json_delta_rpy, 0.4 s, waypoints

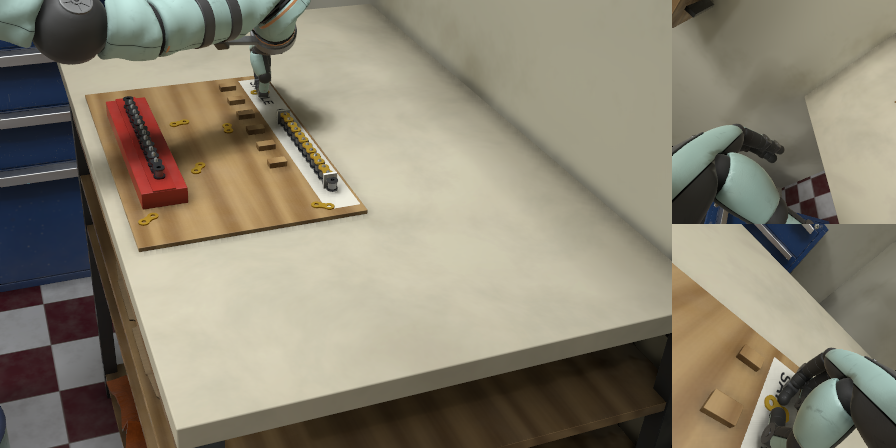R 614 -371 834, 0 0 -100, 57 82 0, 0, tips 15 28 90, 16 46 92, 5 36 60. L 466 -56 1175, 0 0 -100, -100 0 0, 81, tips 13 10 103, 18 -89 104, 3 -90 105. Camera -212 -1378 1426, 59 60 -54, 73 -69 4

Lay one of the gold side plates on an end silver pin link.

{"right": {"position": {"x": -16.6, "y": -8.8, "z": 22.5}, "rotation": {"roll": -0.4, "pitch": -0.3, "yaw": -5.3}, "thumb": {"thumb_x": -0.4, "thumb_y": 4.3, "thumb_z": -1.6}, "index": {"index_x": 0.5, "index_y": -3.7, "index_z": -1.6}, "middle": {"middle_x": 0.0, "middle_y": 0.0, "middle_z": -3.0}}, "left": {"position": {"x": -0.2, "y": -0.1, "z": 0.2}, "rotation": {"roll": 0.0, "pitch": -0.1, "yaw": 0.0}}}
